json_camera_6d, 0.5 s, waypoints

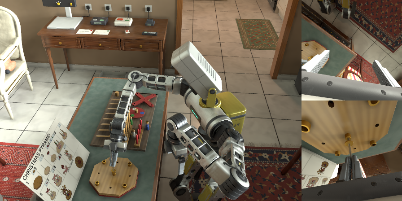R -198 330 1549, -14 99 -4, 97 13 -20, 5. L 101 250 1241, 2 80 60, 32 57 -76, 110. Base. Camera 2097, -2 -80 -60
{"right": {"position": [-0.198, 0.330, 1.549], "rotation": [0.196, 0.067, 0.978, 0.970, 0.132, -0.203], "gripper": 0.005}, "left": {"position": [0.101, 0.250, 1.241], "rotation": [0.949, -0.202, 0.243, 0.315, 0.565, -0.762], "gripper": 0.110}, "base": [0.000, 0.000, 0.000]}

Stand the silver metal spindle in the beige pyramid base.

{"right": {"position": [-0.198, 0.342, 1.558], "rotation": [0.195, 0.068, 0.978, 0.970, 0.133, -0.203], "gripper": 0.000}, "left": {"position": [0.101, 0.250, 1.241], "rotation": [0.949, -0.202, 0.243, 0.315, 0.565, -0.762], "gripper": 0.110}, "base": [0.000, 0.000, 0.000]}
